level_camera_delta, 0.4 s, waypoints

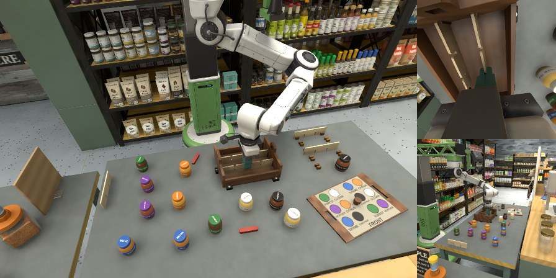R 104 647 579, -2 100 0, 17 0 -99, 3. Base. Camera 689, -4 66 75, 100 7 0

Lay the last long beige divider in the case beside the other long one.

R500500500500500500513
